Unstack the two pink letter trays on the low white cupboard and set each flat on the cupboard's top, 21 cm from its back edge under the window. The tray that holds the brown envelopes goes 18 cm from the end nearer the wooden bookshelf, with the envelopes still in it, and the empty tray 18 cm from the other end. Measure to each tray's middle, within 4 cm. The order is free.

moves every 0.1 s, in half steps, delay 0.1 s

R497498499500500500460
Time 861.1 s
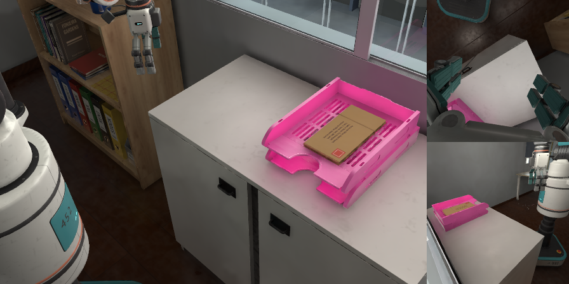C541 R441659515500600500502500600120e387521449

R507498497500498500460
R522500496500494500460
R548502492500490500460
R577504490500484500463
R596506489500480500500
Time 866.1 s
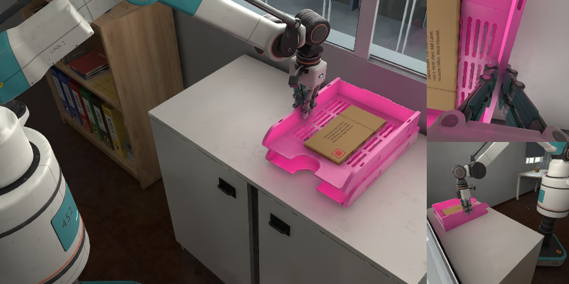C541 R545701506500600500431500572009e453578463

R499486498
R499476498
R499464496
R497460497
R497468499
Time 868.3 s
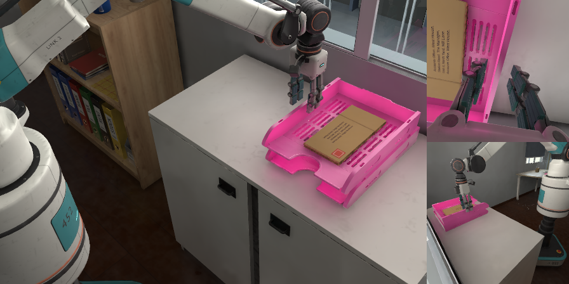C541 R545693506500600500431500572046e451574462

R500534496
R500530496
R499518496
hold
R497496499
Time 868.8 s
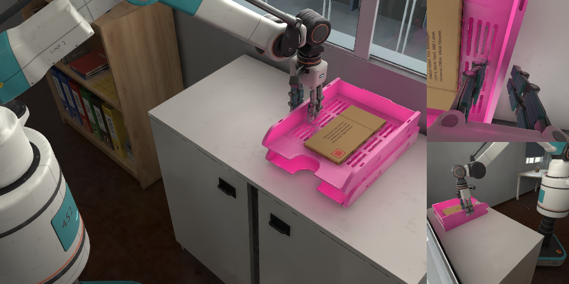C541 R546701505500600500431500572046e453579462

hold
R497496499500500500460
R497496499500500500460
R499496498500500500460
R499496498500500500469
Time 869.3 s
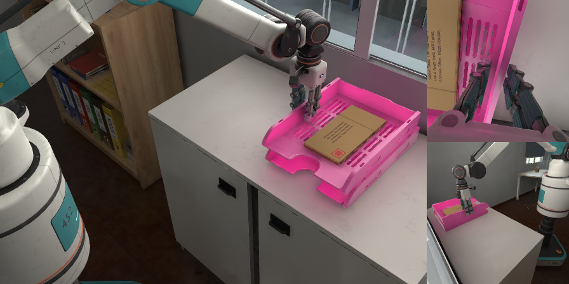C541 R546701505500600500431500572009e453579463

hold
hold
hold
R497492499
R497486499
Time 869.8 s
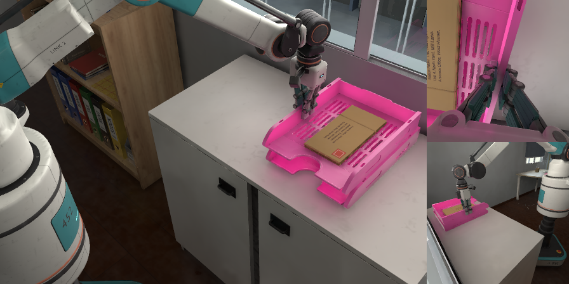C541 R546700506499600500431500572009e453579462

R499474496
R499462496
R497460499
R497470499499500496500
R499482498
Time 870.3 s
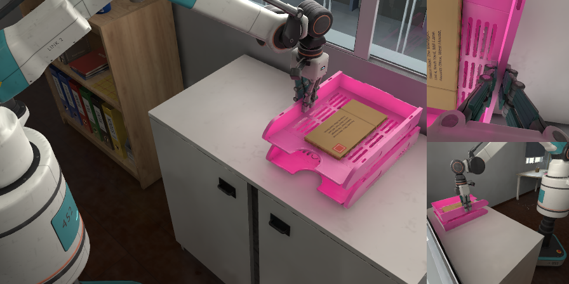C541 R546693505499600501431499572009e451574461

R499490498
hold
hold
R490494506497500497500
R480494516
R464494535
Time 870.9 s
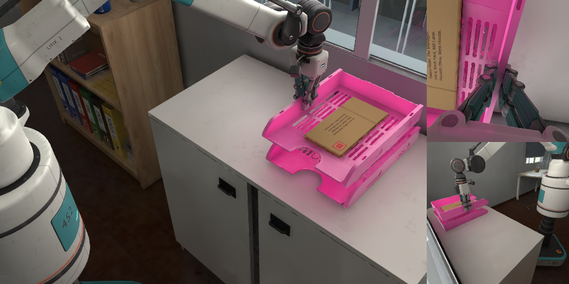C541 R545693507500600500431500572009e450573462

R451494551
R437494565
R427494573
R424494576
R426494575
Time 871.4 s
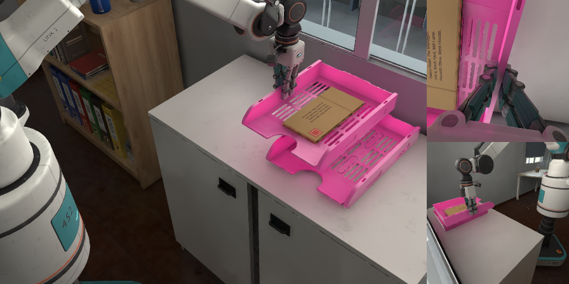C541 R529693524500600500431500572009e442568471

R427494577
R427496577
R427496577
R426494575
R426498575
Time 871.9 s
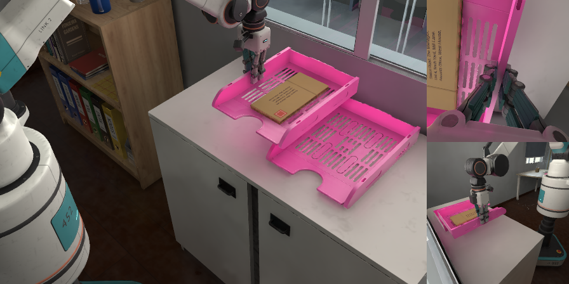C541 R509693546500600500431500572009e433566482

R426502575
R428510575
R429520572
R437530565
R448538554
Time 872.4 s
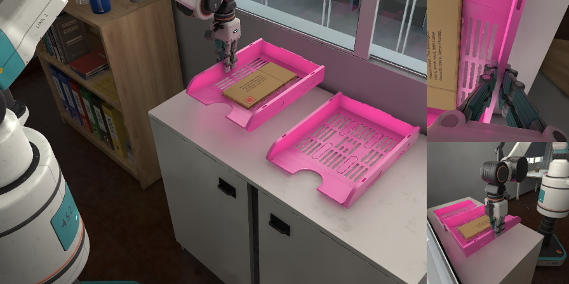C541 R489697567500600500431500572009e425571493

R461546538
R473548525
R484540515
R491532505
R496520500
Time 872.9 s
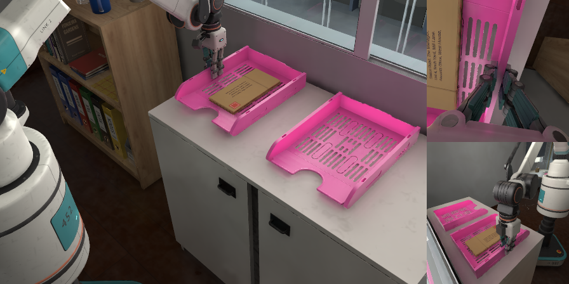C541 R481711576500600500431500572009e424581500

R497510499
R497502499
hold
hold
R499498498503500503536
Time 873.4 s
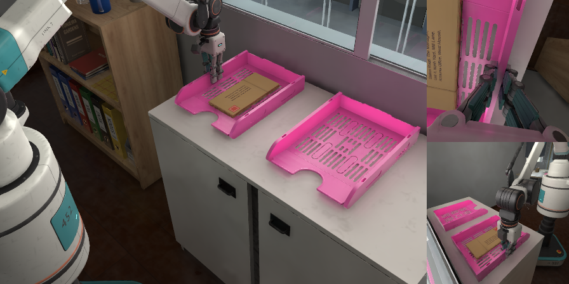C541 R480714576501600499431501572009e424582501

hold
hold
hold
hold
hold
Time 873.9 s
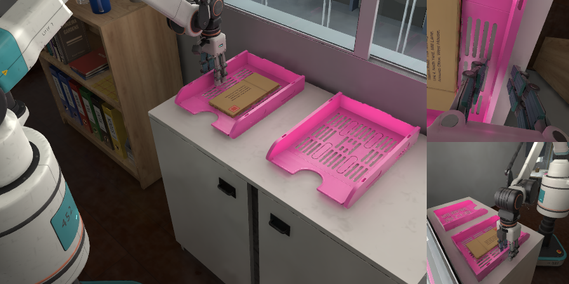C541 R481714576500600500431500572046e424583500

R497488499
R497476499
R499454498
R499428498
R506422487
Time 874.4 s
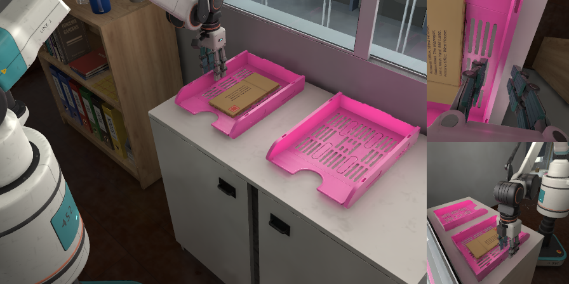C541 R481707576499600500431500572046e423579499

R522432472
R540452453
R557472435
R565486424
R566492421
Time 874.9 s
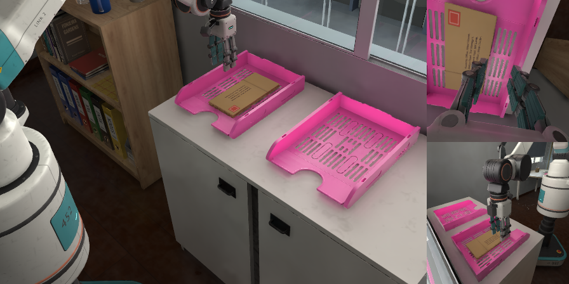C541 R493694562499600500431499572045e427567489

R566496421
R567496423499500498500
R567496423
R566496421
R568498420
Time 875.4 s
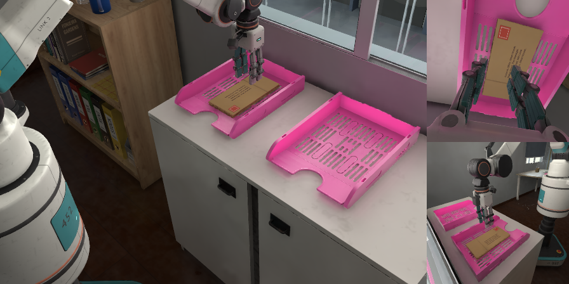C541 R512693541500600500431499572045e436567479

R567498423
R567496423
R566496421
R566496421
R566496421
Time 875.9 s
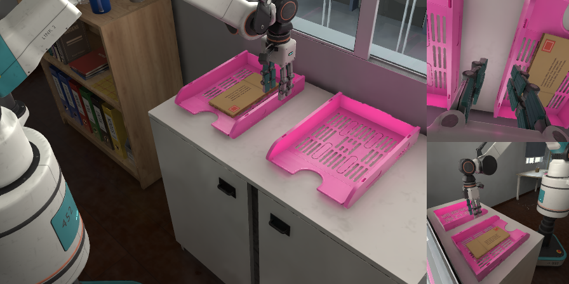C541 R532693519499600500431499572045e445569468

R564500426
R558504433
R542508448
R524510467
R510508486
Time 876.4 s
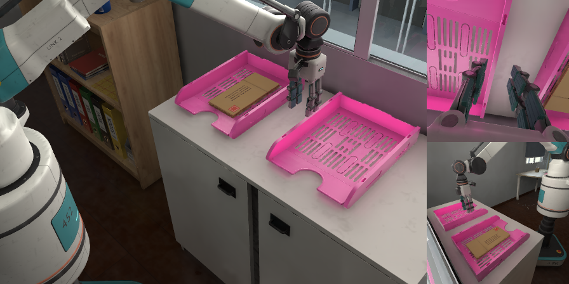C541 R546696503499600500431499572045e452575461

R502502495
hold
hold
hold
R497516499
R497540497
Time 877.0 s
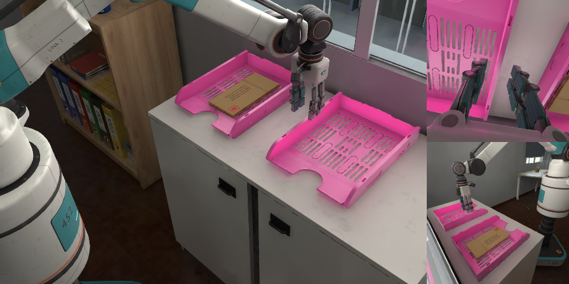C541 R546697503500600500431500572045e452576461

R499558498
R499566498
R497552499
R497530497
R497510497
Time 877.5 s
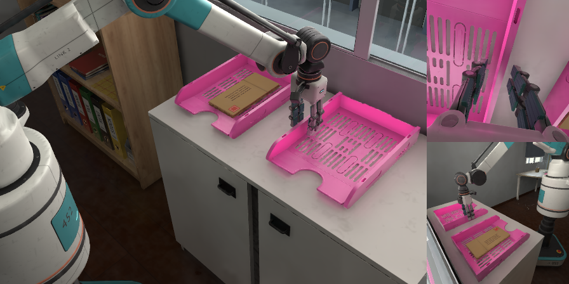C541 R546713503500600500431500572046e456586462

hold
hold
R497496499500500500460
R497498499500500500460
R499496498500500500460
R499496498500500500460
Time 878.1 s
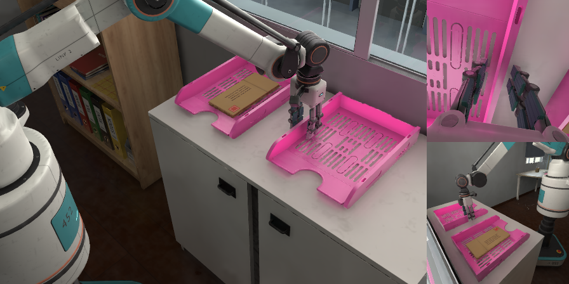C541 R546714503500600500431500572030e456587463

hold
hold
R497490499
R497478499
R499468498
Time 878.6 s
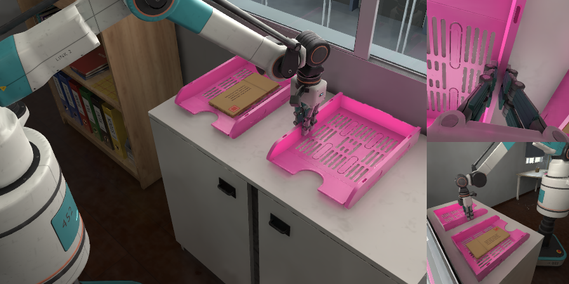C541 R546713503499600500431500572009e456586462

R499464498
R499472498
R497484499
hold
hold
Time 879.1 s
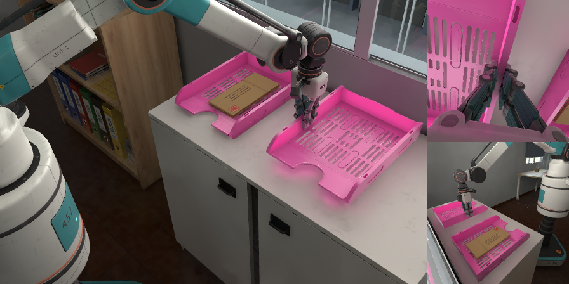C541 R546707503499600500431499572009e455582462

hold
R505494490499500496500
R516494479
R529496463
R542496448
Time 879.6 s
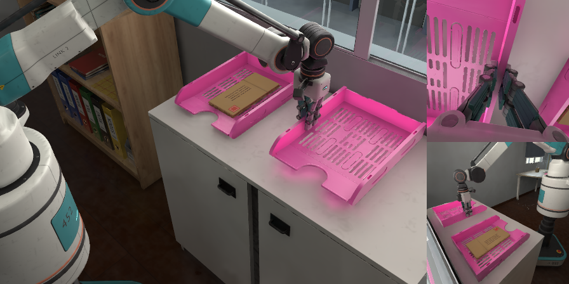C541 R550707499500600500430500572009e456584460

R555494432
R561494423
R559496426
R553500432
R544504442
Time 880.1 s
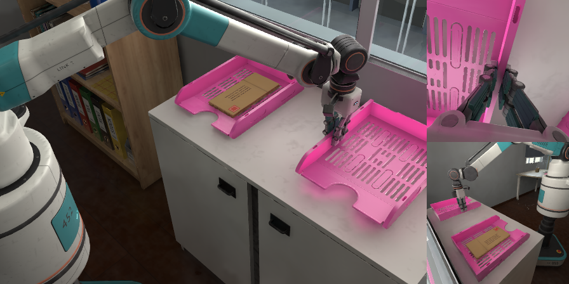C541 R566708480499600500430499572009e463593450

R536510454
R526518467
R516520479
R506516489
R500508496
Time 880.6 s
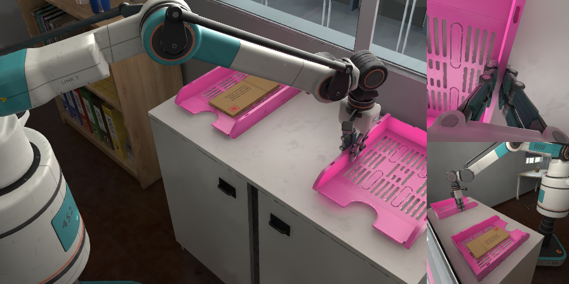C541 R573713472500600499431501572009e466602446

R497502499
hold
hold
R499498496503500501536
hold
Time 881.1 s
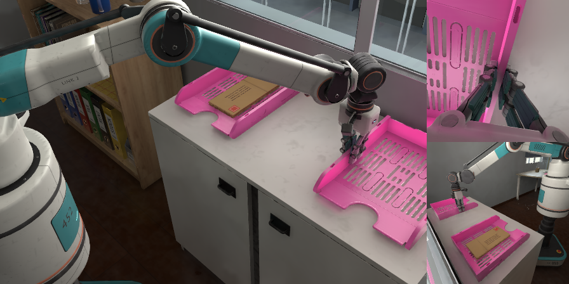C541 R573714472501600499431501572009e466603446

hold
hold
hold
hold
R497494499
R497486499
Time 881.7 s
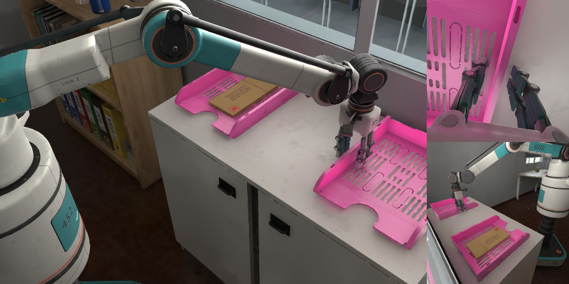C541 R573714471500600500431500572045e466603446

R497470499
R497446499
R497426499
R495412498
R488406496
